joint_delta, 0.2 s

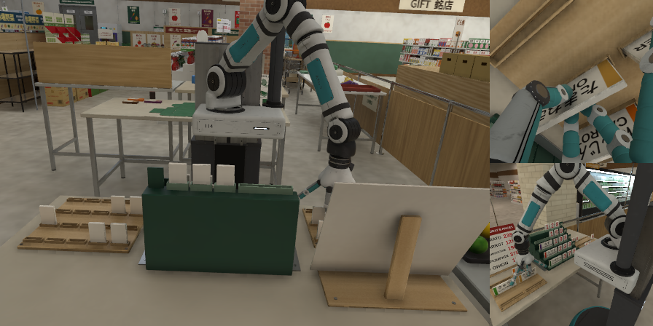R joints -43 40 108 0 33 43, 432 346 45, 0 0 -100, 100 0 0, 7, tips 0 -12 147, 111 -36 131, 7 9 147, -7 9 147, -112 -36 130. Torso joints 714. Base. Camera 1388 75 531, -94 1 -34, -1 100 4

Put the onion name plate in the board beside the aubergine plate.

R500500500500500500493t500511494i494502505m495494495r505493495l506502505 B500500500
